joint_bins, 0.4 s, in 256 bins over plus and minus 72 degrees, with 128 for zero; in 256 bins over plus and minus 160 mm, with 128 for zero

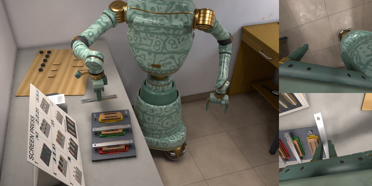R joints 79 31 -60 82 117 -132 154, 573 -205 905, -1 0 -100, -88 -47 1, 17. L joints -41 27 5 97 43 -55 13, 83 406 527, 1 0 -100, 0 -100 0, 110. Torso joints 266. Base. Camera 1544 232 1744, -77 -18 -61, -23 97 0

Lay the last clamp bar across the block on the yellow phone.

131 104 127 99 112 136 126 26 128 128 128 128 128 128 128 255 128 128 128 128
